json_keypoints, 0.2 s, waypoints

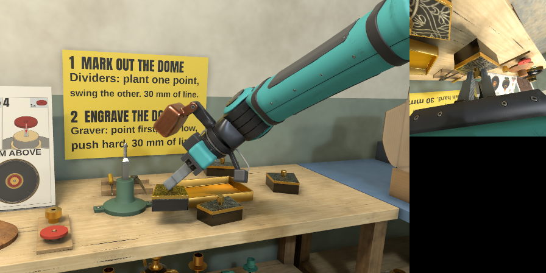R 512 112 89, 50 50 -71, -71 71 0, 15. Camera -186 429 338, 86 -48 -19, -48 -88 5
{"arm": {"points": [452.9, 52.2, 174.6, 524.7, 99.8, 89.3, 500.0, 124.4, 89.4]}}

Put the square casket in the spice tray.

{"arm": {"points": [455.4, 49.4, 191.9, 532.2, 86.5, 106.9, 521.3, 103.7, 106.9]}}
